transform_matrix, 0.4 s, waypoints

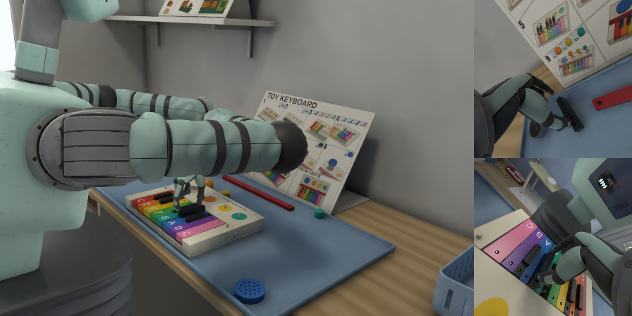R 379 -28 64, -1 0 -100, -100 1 1, 29, tips 13 11 104, 13 67 105, 6 38 53. L 659 231 51, -1 0 -100, -93 -36 0, 39, tips 12 -4 105, 12 -75 106, 5 -37 62. Base. Camera -96 -758 474, 61 72 -32, 77 -64 4
right matrix: -0.012 -1.000 -0.006 0.379 -1.000 0.012 -0.003 -0.028 0.003 0.006 -1.000 0.064; gripper: 0.029; thumb: 0.013 0.011 0.104; index: 0.013 0.067 0.105; middle: 0.006 0.038 0.053
left matrix: 0.356 -0.934 -0.006 0.659 -0.934 -0.356 0.001 0.231 -0.003 0.005 -1.000 0.051; gripper: 0.039; thumb: 0.012 -0.004 0.105; index: 0.012 -0.075 0.106; middle: 0.005 -0.037 0.062
base: 0.000 0.000 0.000

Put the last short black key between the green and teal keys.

right matrix: -0.012 -1.000 -0.006 0.378 -1.000 0.012 -0.003 -0.028 0.003 0.005 -1.000 0.060; gripper: 0.013; thumb: 0.014 0.028 0.102; index: 0.015 0.050 0.102
left matrix: 0.356 -0.934 0.001 0.658 -0.934 -0.356 0.005 0.231 -0.004 -0.003 -1.000 0.047; thumb: 0.013 -0.004 0.105
